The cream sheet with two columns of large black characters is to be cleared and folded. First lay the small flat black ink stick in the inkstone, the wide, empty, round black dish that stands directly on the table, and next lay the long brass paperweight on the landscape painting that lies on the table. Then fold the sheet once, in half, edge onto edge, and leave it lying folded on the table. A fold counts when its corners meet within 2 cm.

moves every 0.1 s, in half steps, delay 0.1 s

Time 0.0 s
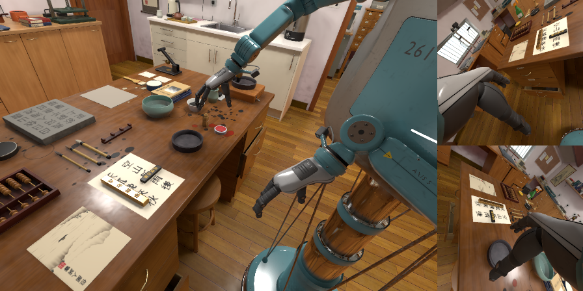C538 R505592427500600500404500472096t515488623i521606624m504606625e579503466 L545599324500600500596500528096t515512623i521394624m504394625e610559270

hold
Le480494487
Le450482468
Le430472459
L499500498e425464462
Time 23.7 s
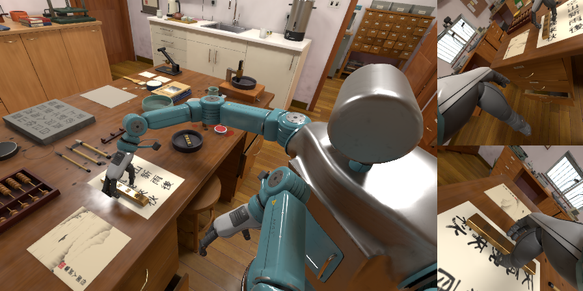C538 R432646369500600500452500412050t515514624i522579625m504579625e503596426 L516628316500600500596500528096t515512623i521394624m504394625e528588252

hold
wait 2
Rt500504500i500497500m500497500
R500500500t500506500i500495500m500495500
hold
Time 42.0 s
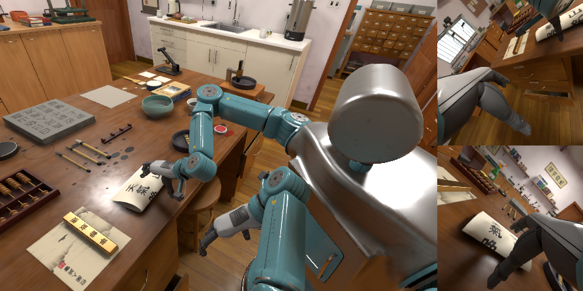C538 R460640370475596514416471546096t515481620i521604625m504607625e501584423 L516628316500600500596500528096t515512623i521394624m504394625e528588252

R500480500487484471500
R498480501489476474500
R498484501491468477500
R500490500493438485500
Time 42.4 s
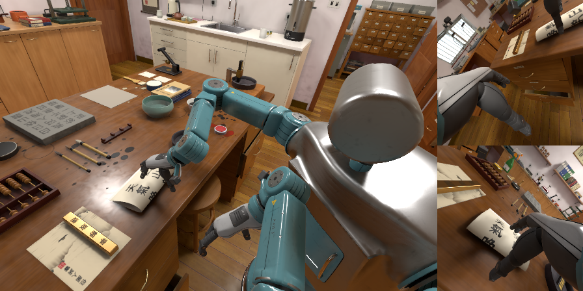C538 R462636369494600503408493538096t515488623i521604625m504607625e505581429 L516628316500600500596500528096t515512623i521394624m504394625e528588252

R500496500499408494500
R501500502500394500500
R500502500500392500500e553506552
R498502501500398500500
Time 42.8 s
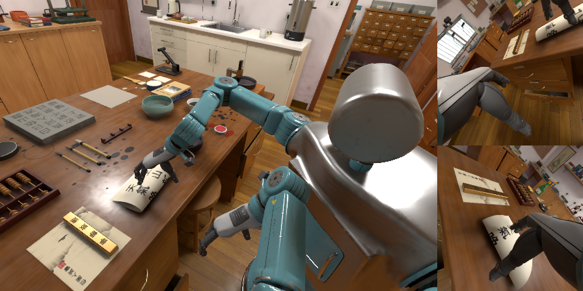C538 R462634369501600500402501481096t515488623i521604625m504607625e515583441 L516628316500600500596500528096t515512623i521394624m504394625e528588251

R498500501498406501500
R498500501498418501500
R500500500498434501500
R502500499500456500500
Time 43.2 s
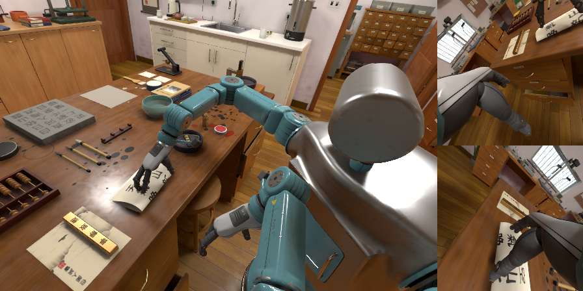C538 R462634369501600500435500424096t515488623i521604625m504607625e520583445 L516628316500600500596500528096t515512623i521394624m504394625e528588251

R500502500500480500500
R500502500500494500500
hold
hold
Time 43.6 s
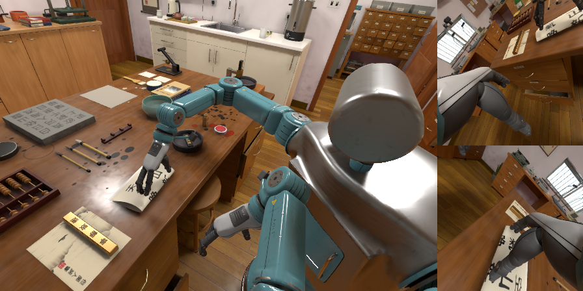C538 R462634369500600500452500412096t515488623i521604625m504607625e519584445 L516628316500600500596500528096t515512623i521394624m504394625e528588252

R494504509500492500500
R488510515500484500500
R484522517498478501500
R485532514498476501500
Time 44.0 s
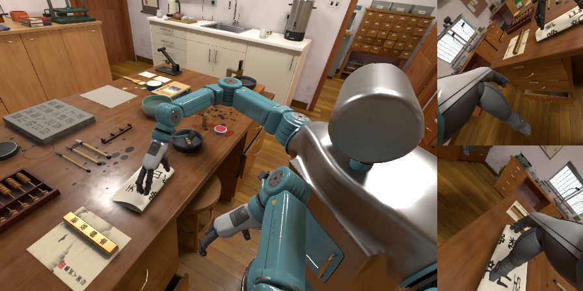C538 R460635371500600500457500410096t515488623i521604625m504607625e519585444 L516628316500600500596500528096t515512623i521394624m504394625e528588252

R490538511498484501500
R498540504
R500536500
R500530500
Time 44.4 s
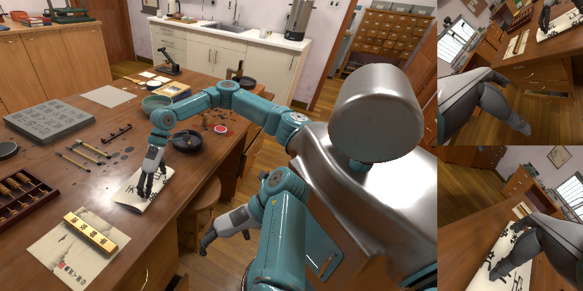C538 R458644373500600498468498405096t515488623i521604625m504607625e517588443 L516628316500600500596500528096t515512623i521394624m504394625e528588251

R500522500e495498496
R500516500
hold
hold
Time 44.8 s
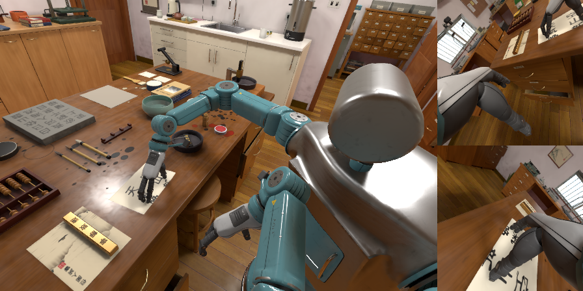C538 R458648373500600498468498405096t515488623i521604625m504607625e517588443 L516628316500600500596500528096t515512623i521394624m504394625e528588252

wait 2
R500490500
R500478500m501499500
R501460502
R504444502
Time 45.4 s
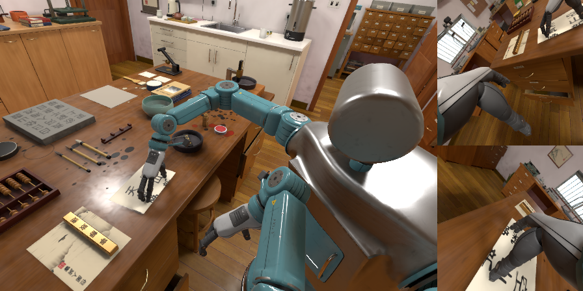C538 R458646373500600498468499405096t515488623i521604625m504607625e517587443 L516628316500600500596500528096t515512623i521394624m504394625e528588252

R513432506
R522426512
R528432518m499500500
R530446519
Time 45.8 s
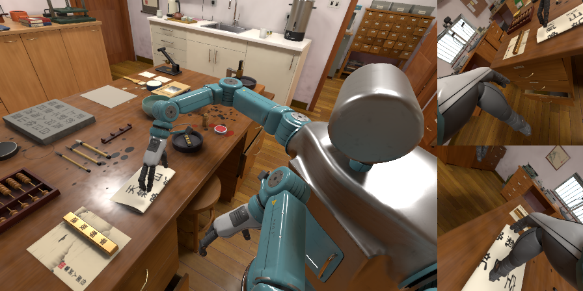C538 R461632374500600498468498405096t515488623i521604625m505606625e520584445 L516628316500600500596500528096t515512623i521394624m504394625e528588252

R527464516
R519476512
R510488505
hold
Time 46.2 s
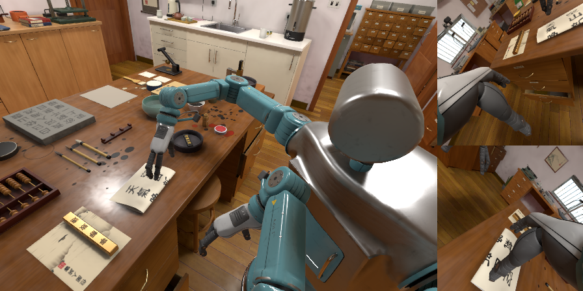C538 R466624378500600498467498405096t515488623i521604625m504606625e525583449 L516628316500600500596500528096t515512623i521394624m504394625e528588251

hold
R500500500
hold
hold
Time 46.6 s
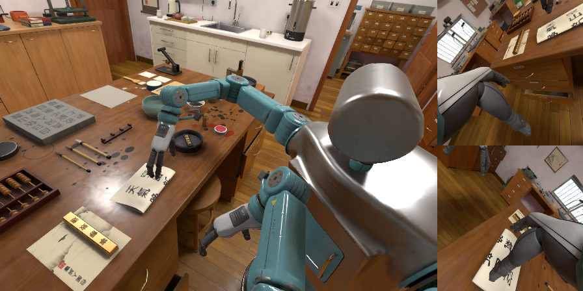C538 R467623378500600498468498405096t515488623i521604625m504606625e525583449 L516628316500600500596500528096t515512623i521394624m504394625e528588252

hold
hold
hold
hold
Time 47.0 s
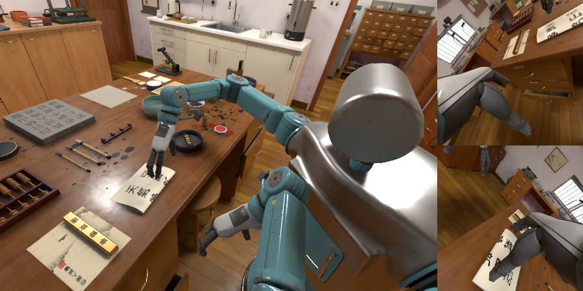C538 R467623378500600498468498405096t515488623i521604625m504606625e525583449 L516628316500600500596500528096t515512623i521394624m504394625e528588252

done
